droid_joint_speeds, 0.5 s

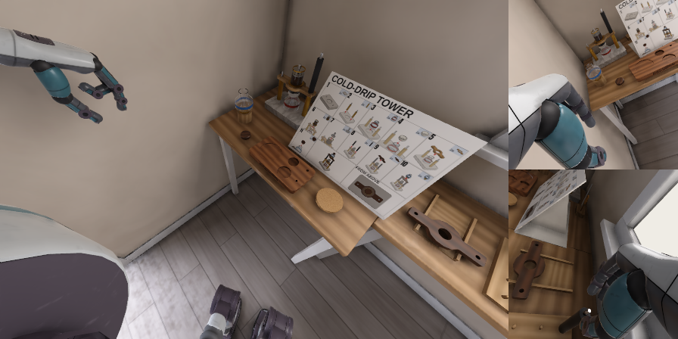R joints 80 102 -59 97 127 -55 -54, 555 -658 183, 0 1 -100, 78 62 0, 38, tips 21 29 153, 30 86 155, 6 87 154. L joints -6 62 69 136 92 -89 3, 420 479 293, 0 0 -100, -94 35 0, 22, tips 21 -29 154, 22 -87 155, 9 -55 93. Torso joints 377. Base. Camera 220 25 554, 52 19 -83, 35 -94 0

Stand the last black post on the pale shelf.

[-0.05, -0.03, -0.11, -0.01, 0.03, 0.15, -0.08, 0.68, 0.000, 0.000, 0.000, 0.000, 0.000, 0.000, 0.000, 0.000, 0.000, 0.00, 0.00, 0.00, 0.00, 0.00, 0.00, 0.00, 0.82, 0.000, 0.000, 0.000, 0.000, 0.000, 0.000, 0.000, 0.000, 0.000, 0.000, 0.000, 0.000, 0.000]
